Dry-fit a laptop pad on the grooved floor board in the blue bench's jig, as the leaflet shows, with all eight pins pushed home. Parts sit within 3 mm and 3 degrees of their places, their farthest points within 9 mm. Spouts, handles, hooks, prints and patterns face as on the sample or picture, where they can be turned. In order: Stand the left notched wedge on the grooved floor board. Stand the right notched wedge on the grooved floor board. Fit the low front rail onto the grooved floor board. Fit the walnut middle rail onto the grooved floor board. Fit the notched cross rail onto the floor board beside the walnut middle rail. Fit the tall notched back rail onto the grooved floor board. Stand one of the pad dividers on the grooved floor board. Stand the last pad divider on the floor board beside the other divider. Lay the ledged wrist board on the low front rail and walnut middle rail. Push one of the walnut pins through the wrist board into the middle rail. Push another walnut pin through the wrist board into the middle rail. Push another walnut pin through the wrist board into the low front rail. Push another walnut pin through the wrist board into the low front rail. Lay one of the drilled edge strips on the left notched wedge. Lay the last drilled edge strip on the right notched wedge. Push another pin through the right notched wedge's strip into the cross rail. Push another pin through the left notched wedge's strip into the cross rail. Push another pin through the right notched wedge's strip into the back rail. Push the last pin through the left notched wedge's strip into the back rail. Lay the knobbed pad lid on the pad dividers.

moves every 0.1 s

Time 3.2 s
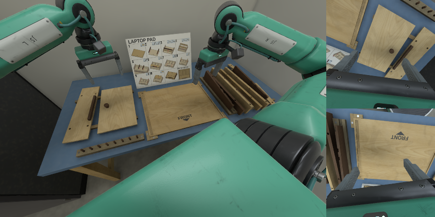C552 R545580354501600499414500449110e629551325 L437576349500600500414500448110e378541279 E469552

R500499498 L500499498
B499496497
B498486489
B496472478
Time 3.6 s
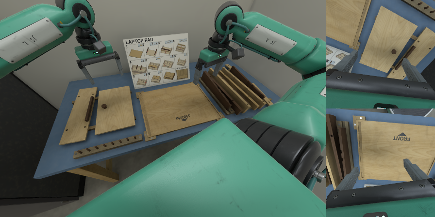C552 R545579354501600500414501449110e629551326 L438576349501600500414501448110e379541278 E469552

B493459468
B491449461
R504500500 L504499500 B489443456
B489441454
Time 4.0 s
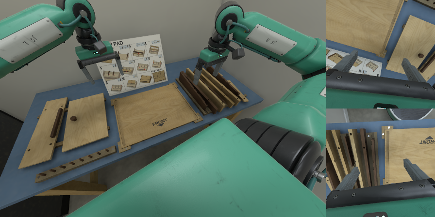C552 R545580354501600499414500449110e624551325 L437576349500600500414500448110e375541275 E469552

B489443455
B491449460
B492458467
B495469476
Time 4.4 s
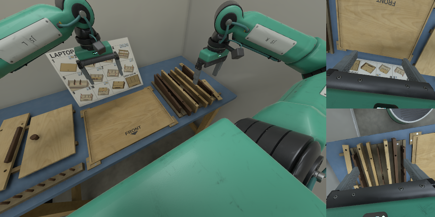C552 R544580354500600499414500449110e627550324 L436576348500600500414500448110e377541278 E469552

B497483486
hold
hold
hold
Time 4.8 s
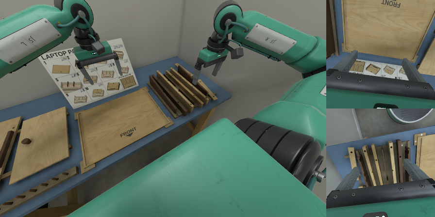C552 R544580354501600500414501449110e629550325 L436576349501600500414501448110e378541279 E469552

hold
hold
hold
hold
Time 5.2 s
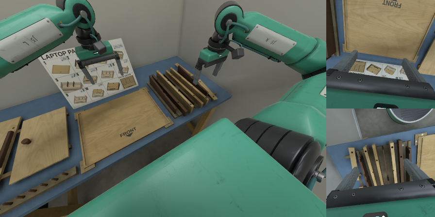C552 R545580354500600499414500449110e628551325 L437576349500600500414500448110e378541279 E469552

hold
hold
hold
E509500
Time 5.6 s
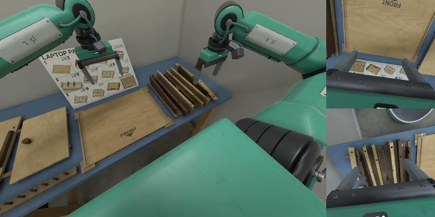C552 R545580354501600499414500449110e629551325 L437576349500600500414500449110e378541279 E469552

E533500
E565500
E592500
E602500
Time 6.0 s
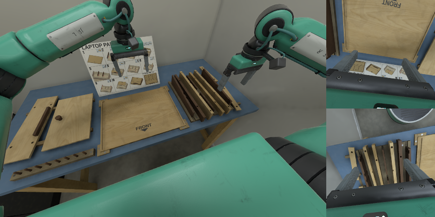C552 R576580337500600499404500474110e649551286 L471576361500600500404500473110e396541309 E485552

E590500
E560500
hold
hold
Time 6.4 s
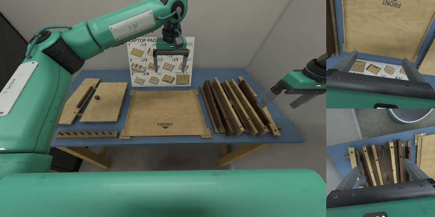C552 R600580313500600499400500499110e658551245 L505576363500600500400500499110e419541333 E500552

hold
hold
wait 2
R495501505500500500460 L490501500500499500460e493494498
R490504512500500500460 L480503500500497500460e482489495
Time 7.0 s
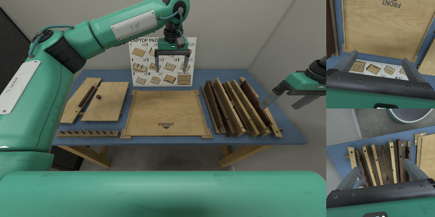C552 R600580313500600499400500500100e657550244 L504576363500600500400500499107e418540333 E500552

R481509523500500500460e494476525 L465505502500495500460e469495493
R475512532501500500460 L453507503500493500460
R472515537500500500463 L446509504500492500462
R472515538e483474545 L446509504500492500500
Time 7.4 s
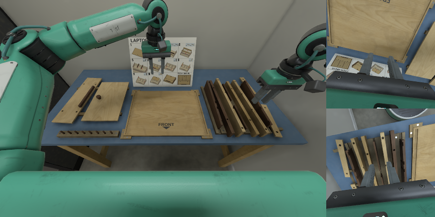C552 R591586326500600499400500500024e654538258 L487580364500600500401500490029e402540329 E500552

R472515538e480479547 L447509503500492500500
R472515538e479484546 L447508503500492500500
R472515538e476484545 L447508503500491500500
R472516538501501500500 L447509503500491500500
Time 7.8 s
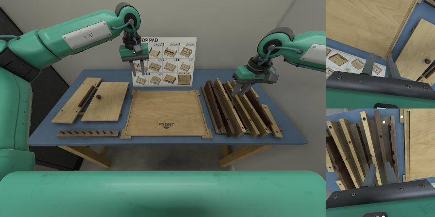C552 R580593342500600498400500500023e645530277 L464583366501600500403501477029e384544321 E500552

R473519537 L447509503500492500500
R475524534 L446509503500492501500e468506478
R482529524 L447509503500492501500e470504477
R490531514502500500500 L447509503500492500500
